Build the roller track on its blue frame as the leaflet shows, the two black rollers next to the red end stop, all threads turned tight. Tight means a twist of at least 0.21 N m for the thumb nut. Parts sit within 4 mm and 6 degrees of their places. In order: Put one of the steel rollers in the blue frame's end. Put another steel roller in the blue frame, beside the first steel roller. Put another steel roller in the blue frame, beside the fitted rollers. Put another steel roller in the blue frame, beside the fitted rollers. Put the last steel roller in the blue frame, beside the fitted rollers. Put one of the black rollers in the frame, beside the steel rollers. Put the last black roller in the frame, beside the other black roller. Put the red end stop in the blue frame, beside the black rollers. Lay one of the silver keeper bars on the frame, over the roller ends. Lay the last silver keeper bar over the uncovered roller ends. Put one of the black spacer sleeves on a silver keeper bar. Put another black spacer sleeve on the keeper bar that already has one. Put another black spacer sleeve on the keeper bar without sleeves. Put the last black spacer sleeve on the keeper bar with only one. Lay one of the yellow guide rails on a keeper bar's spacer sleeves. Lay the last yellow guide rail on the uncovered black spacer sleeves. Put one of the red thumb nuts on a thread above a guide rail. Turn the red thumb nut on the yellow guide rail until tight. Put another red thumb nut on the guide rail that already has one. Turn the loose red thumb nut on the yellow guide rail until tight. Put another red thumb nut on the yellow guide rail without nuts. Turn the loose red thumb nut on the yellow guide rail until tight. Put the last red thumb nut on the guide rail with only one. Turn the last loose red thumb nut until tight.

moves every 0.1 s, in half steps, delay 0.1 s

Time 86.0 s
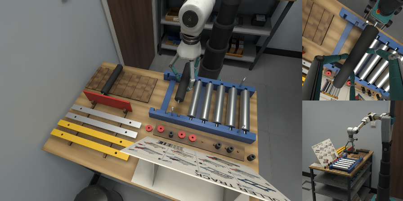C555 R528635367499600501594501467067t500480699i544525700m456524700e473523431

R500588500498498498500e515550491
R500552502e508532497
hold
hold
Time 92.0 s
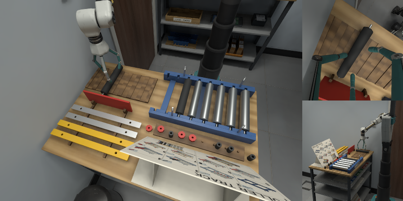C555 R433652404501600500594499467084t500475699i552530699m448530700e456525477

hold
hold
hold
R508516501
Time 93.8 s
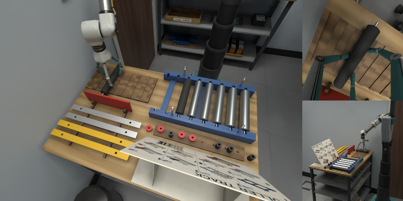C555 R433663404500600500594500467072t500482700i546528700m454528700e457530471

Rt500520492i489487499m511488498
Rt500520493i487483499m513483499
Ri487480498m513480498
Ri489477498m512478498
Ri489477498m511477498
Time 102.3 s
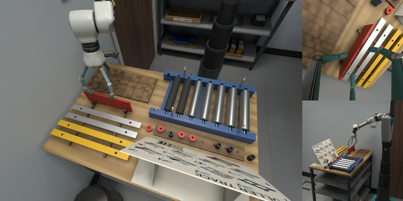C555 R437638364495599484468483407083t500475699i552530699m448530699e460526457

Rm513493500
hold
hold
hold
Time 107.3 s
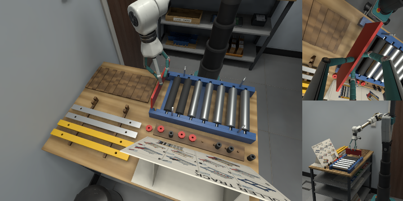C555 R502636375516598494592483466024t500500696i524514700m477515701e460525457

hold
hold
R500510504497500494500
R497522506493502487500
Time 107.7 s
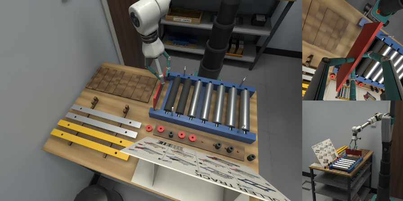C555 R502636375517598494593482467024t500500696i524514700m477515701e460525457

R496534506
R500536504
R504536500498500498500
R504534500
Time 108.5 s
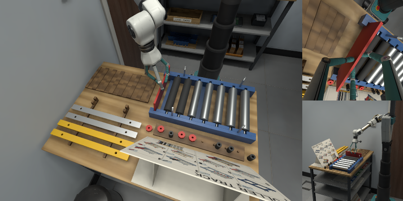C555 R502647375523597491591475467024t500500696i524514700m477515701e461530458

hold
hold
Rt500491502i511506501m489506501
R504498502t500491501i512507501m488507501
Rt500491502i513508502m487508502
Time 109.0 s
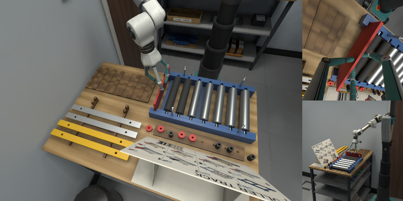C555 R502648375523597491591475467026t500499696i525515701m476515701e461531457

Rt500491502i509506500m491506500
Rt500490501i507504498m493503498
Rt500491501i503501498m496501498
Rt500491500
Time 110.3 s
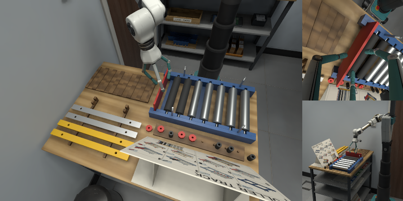C555 R502643375523597491591475467066t500476699i541524700m459524699e460529458

R504484502
hold
hold
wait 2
R502496500
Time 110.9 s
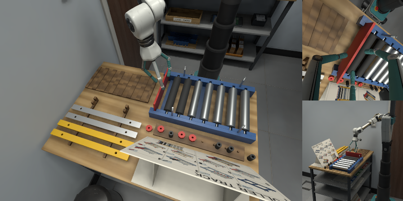C555 R502640375523597491591475467066t500476699i541524700m459524699e460527459

Re498506504
hold
Re497514506
R504494502e497514508
Re495518510
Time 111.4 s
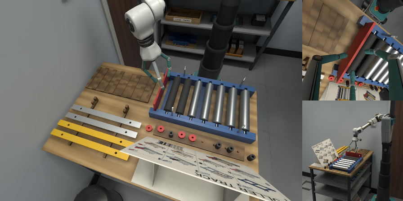C555 R502640375523597491591475467066t500476699i541524700m459524699e459528460

Re495518510
Re495522512
Re495522512
Re495524512
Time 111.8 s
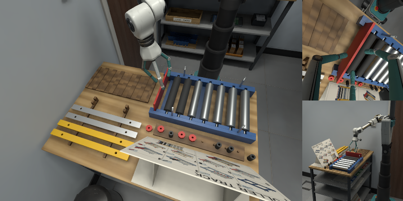C555 R502640375523597491591475467066t500476699i541524700m459524699e459531461

Re495526512
Re495530514
Re495532514
Re495534514
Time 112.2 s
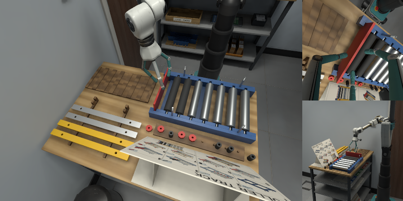C555 R502640375523597491591475467066t500476699i541524700m459524699e458535463

Re495536514
Re495538514
Re495540512
Re495540512
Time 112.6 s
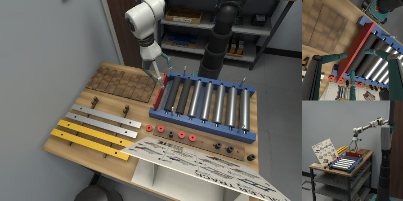C555 R502640375523597491591475467066t500476699i541524700m459524699e457541465

Re495540512
Re495538510
Re495540510
Re495538510
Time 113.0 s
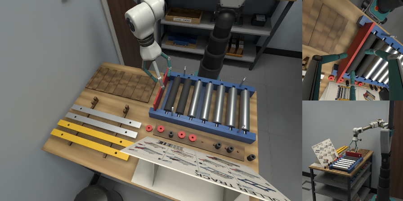C555 R502640375523597491591475467066t500476699i541524700m459524699e456548466

Re495534508
Re495536508
Re496536506
Re496536506
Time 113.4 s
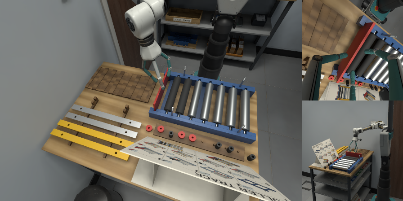C555 R502640375523597491591475467066t500476699i541524700m459524699e456554467

Re496534504
Re494536503
Re494540503
Re494544503
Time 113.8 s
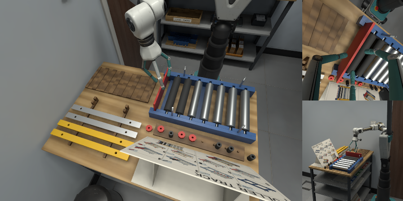C555 R502640375523597491591475467066t500476699i541524700m459524699e455560468

Re494542503
hold
Re496528502
Re496526502
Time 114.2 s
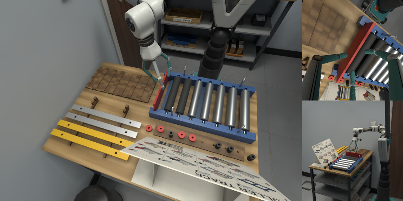C555 R502640375523597491591475467066t500476699i541524700m459524699e454567468

R504502502e496528500
Re496522504
hold
Re498512502
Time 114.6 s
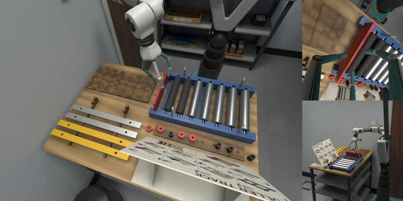C555 R502640375523597491591475467066t500476699i541524700m459524699e453570468

hold
hold
hold
R502498502
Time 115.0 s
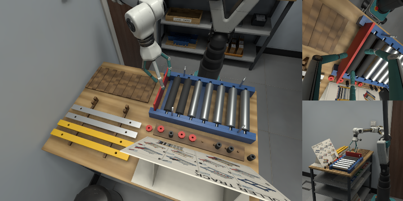C555 R502640375523597491591475467066t500476699i541524700m459524699e453572468

hold
hold
R482488496502516504500
R461478489501534506500
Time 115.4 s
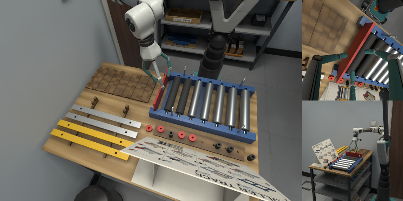C555 R502640375523597491591475467066t500476699i541524700m459524699e453572468

R428482474503554508500
R405498464505564508500
R389512454507570509500
R384518452509570509500
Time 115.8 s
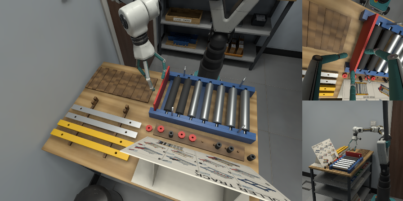C555 R491638371516598488580479444066t500476699i541524700m459524699e453571468

R384518450509570509500
R382516450509570507500e508496457
R382518450509572507500e511496447
R382516450509572507500e515492439
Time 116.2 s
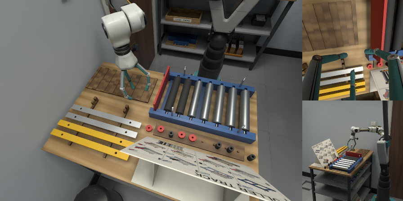C555 R470642363507599489551487415066t500476699i541524700m459524699e454572462

R382516450510572505500
R382516448510570505500
R382520450510570503500
R388524450510568503500
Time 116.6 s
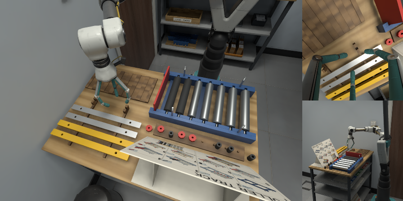C555 R449645354502600494511493401066t500476699i541524700m459524699e457570450

R415532463510562501500
R448538477508550501500
R479530490504532502500
R494514497
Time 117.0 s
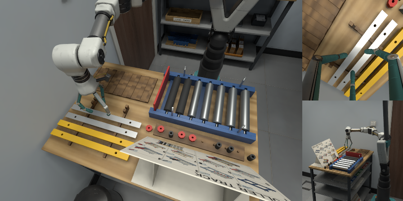C555 R432651347501600500474500404066t500476699i541524700m459524699e464573434

hold
hold
R504518502
R506536501498500500500e501516494
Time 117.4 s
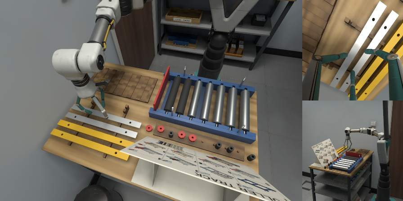C555 R431653346500600500467500406066t500476699i541524700m459524699e464574433

R506550503e501522494
R504550500e503522492
R504540502
R504532502
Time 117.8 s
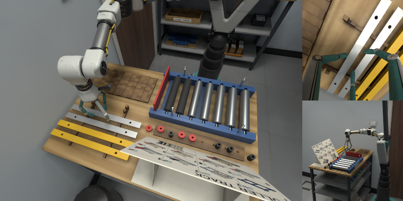C555 R431660346500600500467500406066t500476699i541524700m459524699e464577433

R504518502
hold
hold
hold
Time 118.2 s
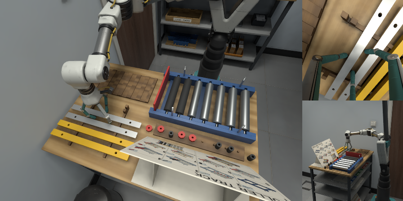C555 R431665346500600500467500406066t500476699i541524700m459524699e464579433

hold
Rt500506501i490494499m510494500
Rt500504502i489493499
Rt500505502i491495500m510494500
Rt500506501i496498500
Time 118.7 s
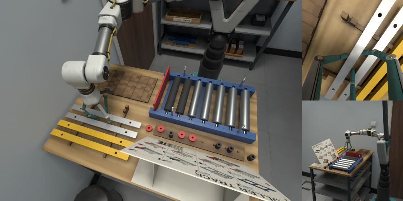C555 R431665346500600500467500406052t500479701i533519699m467519699e464579433

Rt500508500i495496500m504497500
Rt500510499i494495500m504496500
Rt500513496i494493499m505494499
Rt500515496i495492499m505493499
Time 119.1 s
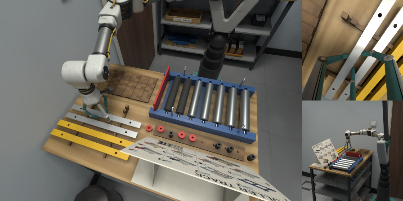C555 R431665346500600500467500406045t500481703i528518700m471518700e464579433

Ri496491498m505492498
Rt500515496i497490498m504490498
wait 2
R504474502
R504448502
R504410502
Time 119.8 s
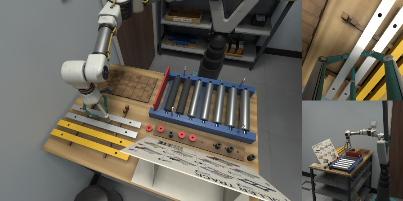C555 R431664346500600500467500406044t500482702i528518700m472518700e464579433

R506386503
R514370505e506446501
R529370509
R561390517
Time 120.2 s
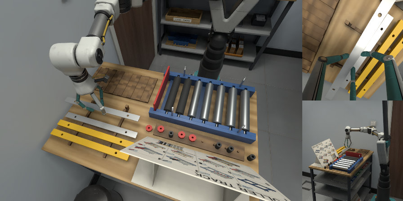C555 R432645346500600499467499406044t500482702i528518700m472518700e464572434

R592418526
R618456532
R630478533e482492543
R635494536e487492535
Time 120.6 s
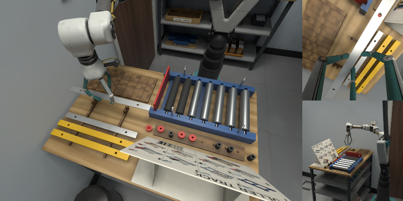C555 R448632350499600499467499406044t500482702i528518700m472518700e461565442

R635500536
R635500536
R635502538
R633500536e497494506
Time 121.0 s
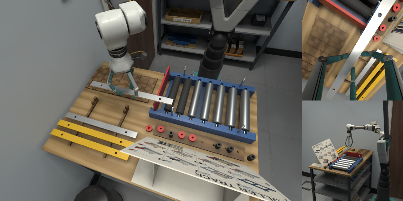C555 R470633356499600499467499406044t500482702i528518700m472518700e459564448

R635498536e500490500
R635498536e505488490
R635498536e507490485
R635498536e510490479
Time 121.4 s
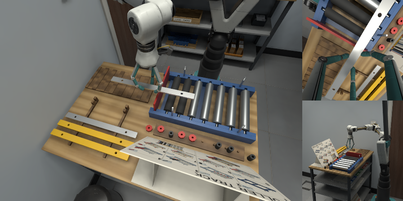C555 R493633362499600499467499406044t500482702i528518700m472518700e459562448

R635500536e515488467
R635502536e519484462
R635502536
R635500536
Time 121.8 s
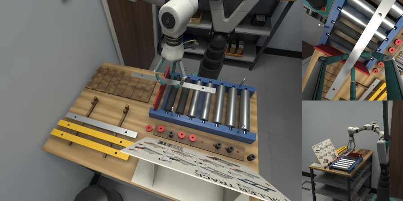C555 R516634368499600500467499406044t500482702i528518700m472518700e462559443

R633500536
R633500536
R633500536e546478436
R633500536e556472431
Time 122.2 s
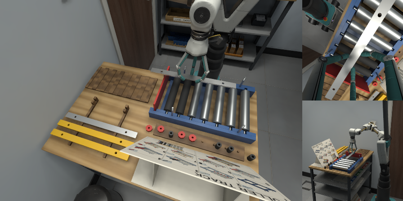C555 R539634374499600499467499406044t500482702i528518700m472518700e468556434

R630500533
R612498530
R586498523
R551498514
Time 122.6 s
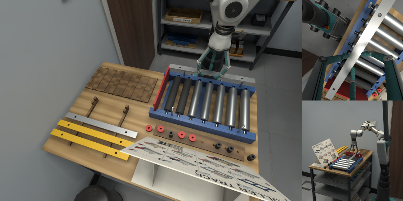C555 R560635380499600500467499406044t500482702i528518700m472518700e478551421

hold
hold
hold
hold
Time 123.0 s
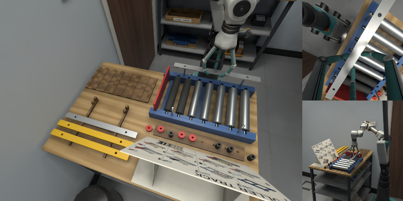C555 R564635381500600500467500406044t500482702i528518700m472518700e481550418

R508504519502500500500
R511510533
R513518533502502500500
R508520519
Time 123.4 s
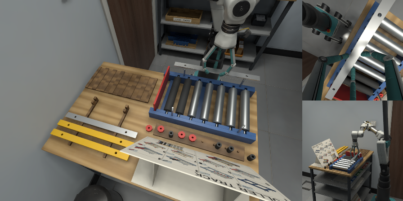C555 R565636384500600500467500406044t500482703i528518700m472518700e481551418

R505522508
R502520502
R502512502
hold
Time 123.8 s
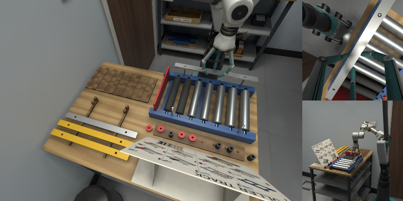C555 R565640386500600501466501406044t500482702i528518700m472518700e481553417

hold
hold
R502506500
R502514500
R502520500
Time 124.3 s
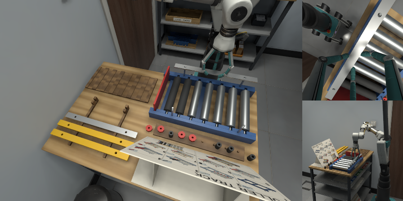C555 R565641386500600501466501406044t500482702i528518700m472518700e481553417

R504518502
R504512502
hold
hold
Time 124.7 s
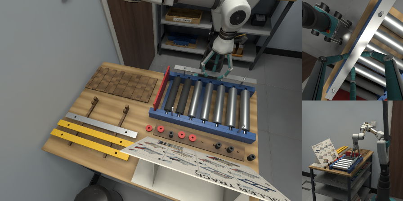C555 R565644386500600501466501406043t500482702i528518699m472518699e481555416

hold
hold
R504498502
hold
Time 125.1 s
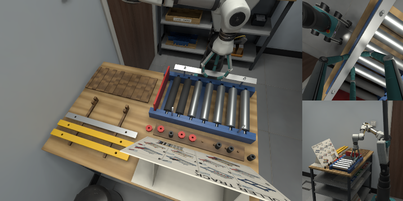C555 R565645386500600501466501406040t500485702i528517699m472517699e481556416

R506496503
hold
R508496503
R506498503
hold
R504500502
hold
R502500502
hold
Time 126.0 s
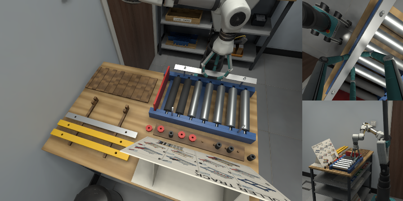C555 R566645386500600501466501406040t500486702i527517699m472517699e481556415

hold
R502508502
R502518500e498508500
R502530500
R504534500t500506498i503503501m497502501
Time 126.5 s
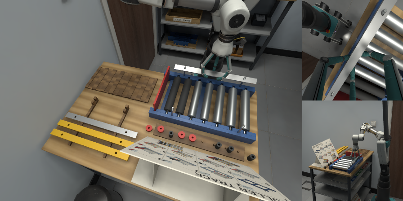C555 R565647386500600501466501406033t500490701i526514699m474514699e481556415

R504532502t500507498i506508502m494507502
R502526500t500505498m494509501
R502514500t500504499i501501500m499502500
R502506500t500502499i498498499m502498499
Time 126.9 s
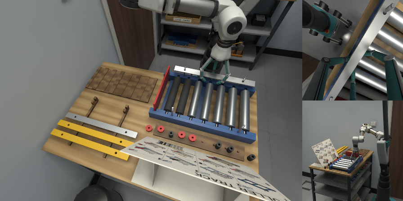C555 R566653386500600501466501406040t500495699i531520701m468520700e481559414

Rt500501500
Rt500499501
Rt500497501i499499500m501499500
Rt500497501
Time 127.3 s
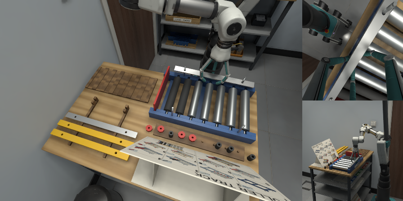C555 R566653386500600501466501406037t500494700i529518700m471518699e481560414

Rt500492500i505503500m494503500
Rt500496498i510505500m489506500
Rt500496498i510505500m489506500
Rt500496498i507504500
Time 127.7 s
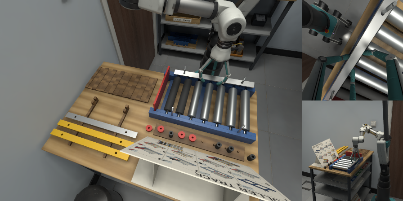C555 R566653386500600501466501406053t500485700i536521700m463521699e481560414

Rt500495498i503502500m498501500
Rt500493499
Rt500490501
Rt500494502
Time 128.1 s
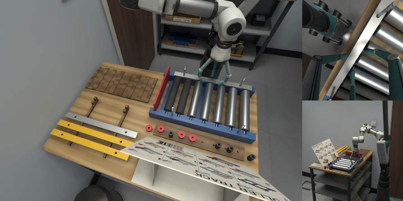C555 R566653386500600501466501406064t500477698i540523700m460523699e481560414

Rt500500501
hold
hold
Rt500501500
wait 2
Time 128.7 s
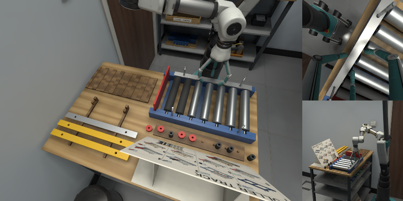C555 R566653386500600501466501406066t500475699i540523700m460523699e481560414

R502478502
R500456502
R488424495
R471408487
R440416475
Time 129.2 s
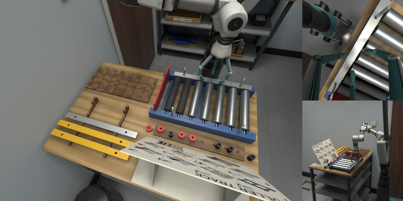C555 R565647386500600501466501406066t500475699i540523700m460523699e481557416

R411438464
R387466456e444506573
R378484451e446518570
R374496451e452522564
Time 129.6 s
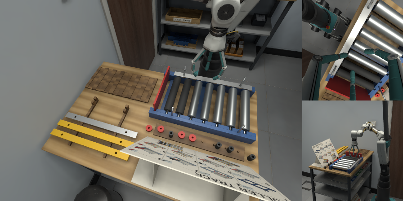C555 R552636380501600501466501406066t500475699i540523700m460523699e473554426

R376500451
R374502451
R376502449
R374500451
